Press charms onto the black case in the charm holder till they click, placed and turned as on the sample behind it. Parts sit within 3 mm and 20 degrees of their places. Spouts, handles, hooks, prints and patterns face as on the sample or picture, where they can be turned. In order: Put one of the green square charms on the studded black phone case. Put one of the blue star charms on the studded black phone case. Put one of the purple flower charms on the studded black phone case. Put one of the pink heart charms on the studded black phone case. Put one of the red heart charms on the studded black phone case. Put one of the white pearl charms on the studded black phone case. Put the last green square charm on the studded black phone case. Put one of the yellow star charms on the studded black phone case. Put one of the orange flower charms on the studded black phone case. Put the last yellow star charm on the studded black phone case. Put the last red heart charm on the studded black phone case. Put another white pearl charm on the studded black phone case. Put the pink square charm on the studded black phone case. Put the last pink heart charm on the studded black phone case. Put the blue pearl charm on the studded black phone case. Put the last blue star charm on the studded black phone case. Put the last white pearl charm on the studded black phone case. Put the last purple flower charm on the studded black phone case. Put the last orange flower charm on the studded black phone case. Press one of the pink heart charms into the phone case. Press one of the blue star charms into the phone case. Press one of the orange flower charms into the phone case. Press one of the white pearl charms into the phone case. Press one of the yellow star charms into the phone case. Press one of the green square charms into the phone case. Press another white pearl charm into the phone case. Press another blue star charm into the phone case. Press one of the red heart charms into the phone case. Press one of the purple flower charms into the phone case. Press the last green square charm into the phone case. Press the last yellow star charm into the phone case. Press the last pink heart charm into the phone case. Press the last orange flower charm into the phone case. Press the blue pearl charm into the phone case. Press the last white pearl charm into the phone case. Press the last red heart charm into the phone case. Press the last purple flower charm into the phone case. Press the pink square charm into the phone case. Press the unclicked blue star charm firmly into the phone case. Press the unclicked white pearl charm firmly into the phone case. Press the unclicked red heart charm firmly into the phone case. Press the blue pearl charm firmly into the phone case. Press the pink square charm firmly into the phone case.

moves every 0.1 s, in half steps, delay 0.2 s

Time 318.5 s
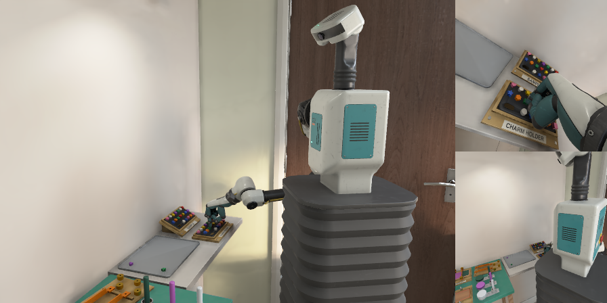C511 R483645595479598499409481538000t521544580i517548625m506544575r490540566l478539559e596599591

R527498488i500501500
R517502493i500501500
R507506496
R501510497i500502501
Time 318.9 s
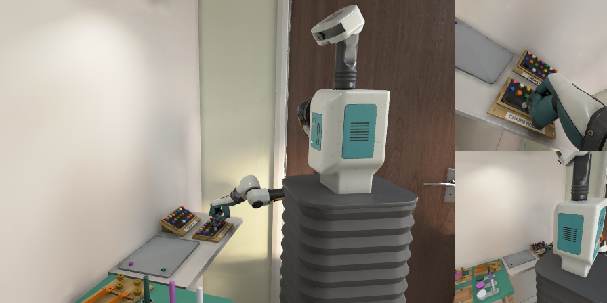C511 R489644593479598499409481538000t521544580i517546624m506544575r490540566l478539559e601598590

R499512498i500502501
R501518502
R505524504i499502501
R505530504
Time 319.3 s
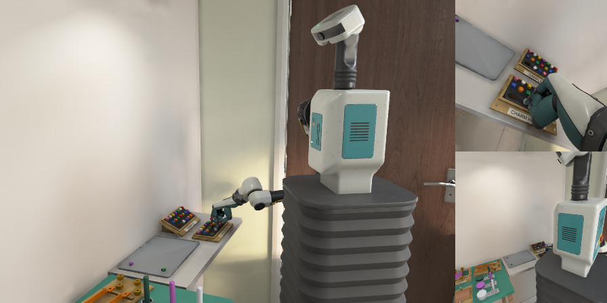C511 R490646593479598499409481538000t521544580i518546624m506544575r490540566l478539559e602598589

R505532504i499504501
R505528504i499503501
R503522505
R501512502i499504501
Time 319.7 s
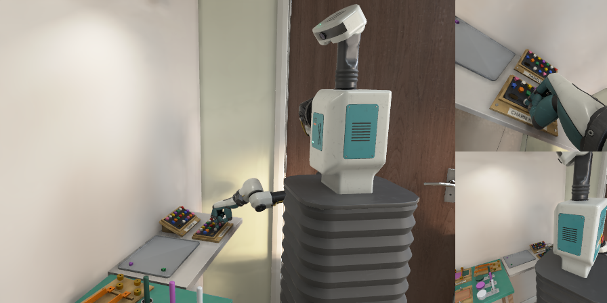C511 R490646593477597499410479537000t521544580i518545623m506544575r490540566l478539559e602598590

R502502499
R501494497
R500488500i498508503
R502486508i499505502
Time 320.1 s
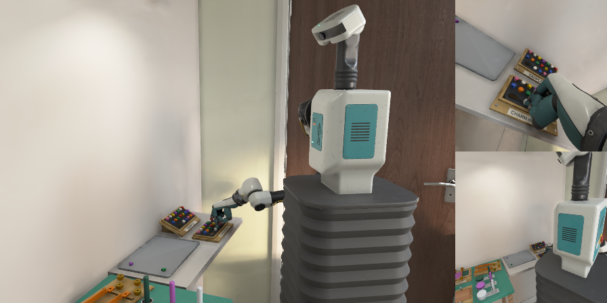C511 R490646593478598499410480538000t521544580i518544623m506544575r490540566l478539559e602598590

R507486517i499503501
R508492520i500499500
R506498520
R505504513
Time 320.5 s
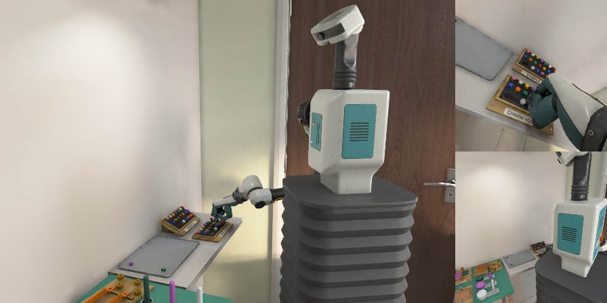C511 R491644595479598499409481538000t521544580i517550625m506544575r490540566l478539559e603596594

R501506506
R500508500
R499510498
R500518500
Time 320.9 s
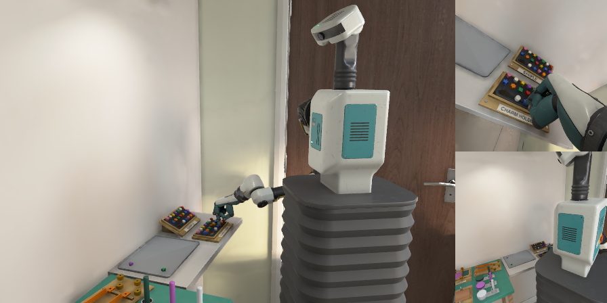C511 R492645599479598499409481538000t521544580i517547624m506544575r490540566l478539559e604593598

R502524504
R505528504
R505530504
R505528504
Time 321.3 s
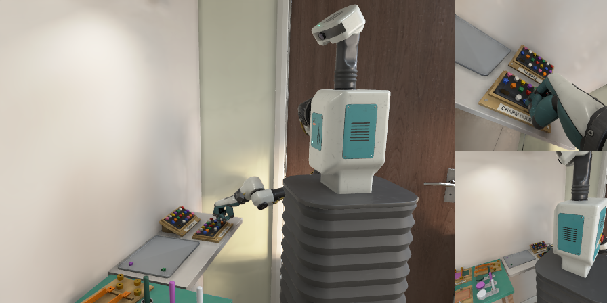C511 R492646599478597499410479537000t521544580i518545624m506544575r490540566l478539559e604594597

R504522503
R502512499
R501502497i499504501
R498494496
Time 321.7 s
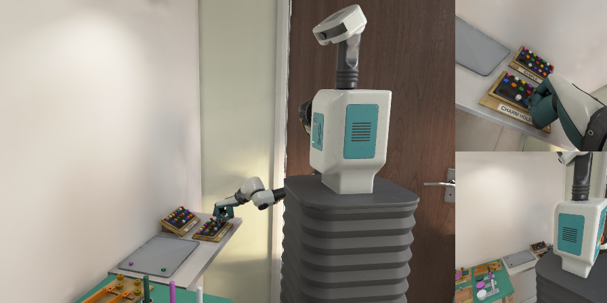C511 R492646599477597499410479537000t521544580i518545623m506544575r490540566l478539559e603593598

R495488498i499504501
R485484501
R475486504i500502501
R470492507
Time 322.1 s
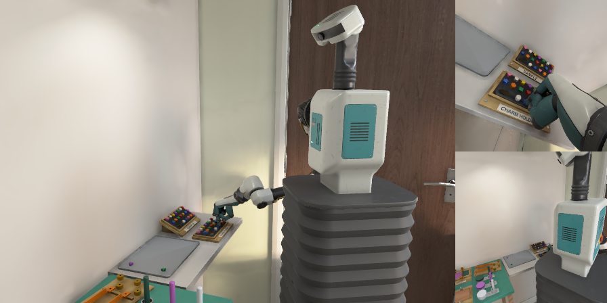C511 R491645599479598499409481538000t521544580i518546624m506544575r490540566l478539559e603594598

R470498507
R480502504
R489506501
hold
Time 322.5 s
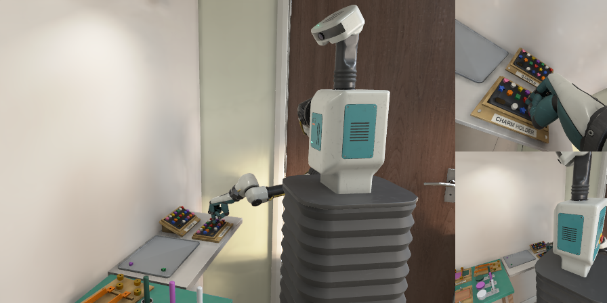C511 R486644601479598499409481538000t521544580i518548625m506544575r490540566l478539559e598595599

hold
hold
R499504498
R500510500
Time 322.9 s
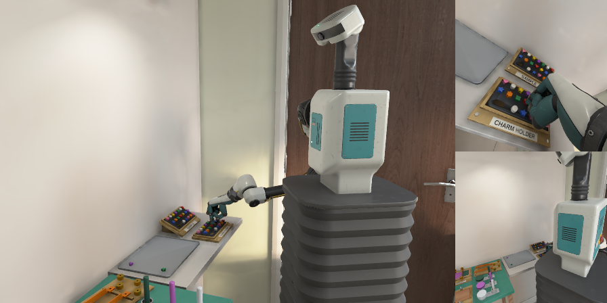C511 R485645601479598499409481538000t521544580i518548625m506544575r490540566l478539559e597595598

R501518502
R504526503
R506532503
R507534505i499502501
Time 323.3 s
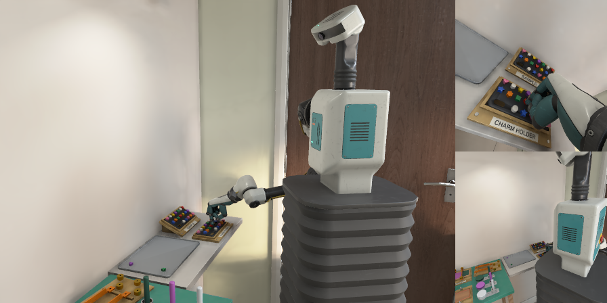C511 R485646601478598499409480537000t521544580i518547624m506544575r490540566l478539559e597596598

R505530504i499503501
R504524503
R503512501
R502502499i499504501
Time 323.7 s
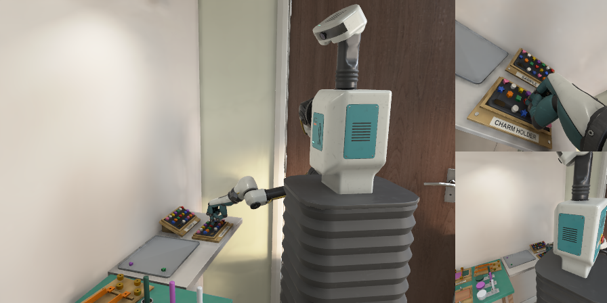C511 R485646601476597499410478537000t521544580i518546624m506544575r490540566l478539559e597595598

R501496497i499504501
R498490496
R487486500i499505501
R475486504i499502501
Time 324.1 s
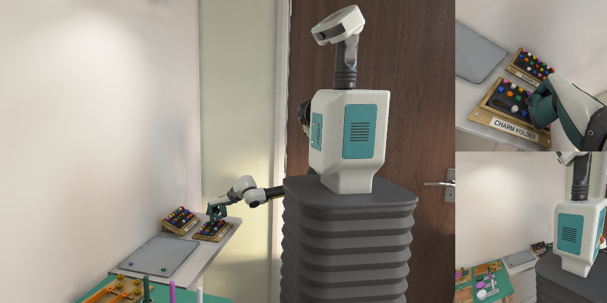C511 R485646601479598499409481538000t521544580i517547624m506544575r490540566l478539559e597595598

R470492507i500502501
R472498508i500501500
R480502506i500499500
R489506501
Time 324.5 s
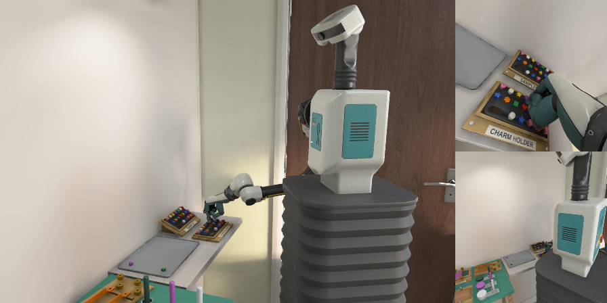C511 R481644602479598499409481538000t521544580i517549625m506544575r490540566l478539559e593596599

R499510498
R502512499
R503518501
R505526504
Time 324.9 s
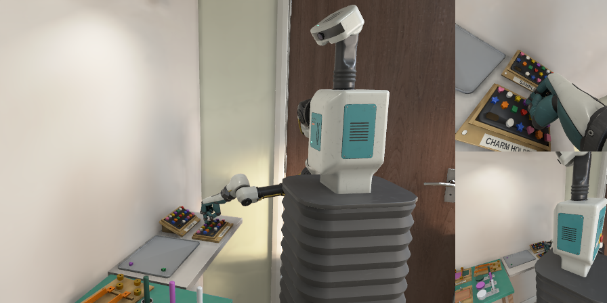C511 R478645603479598499409481538000t521544580i517547624m506544575r490540566l478539559e591597598

R507532505
R507534505
R507530505
R506524503
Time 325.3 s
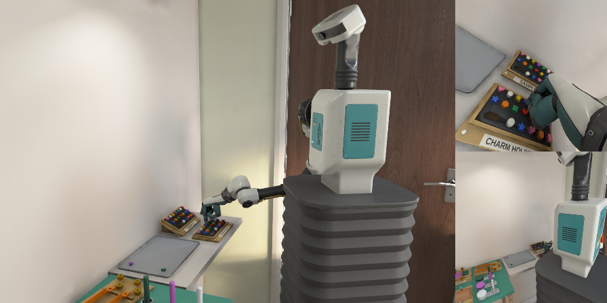C511 R478646603477597499410479537000t521544580i518546624m506544575r490540566l478539559e591597598

R504514500i499503501
R504502498
R501494497i499504501
R502488499
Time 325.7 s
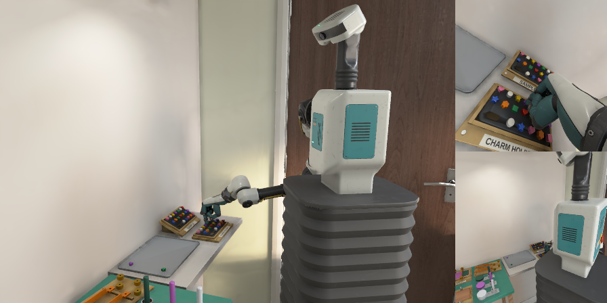C511 R478646603477597499410479537000t521544580i518546624m506544575r490540566l478539559e591597598

R504484507
R507486517i500499500
R508492523i500497499
R506498520i500498499
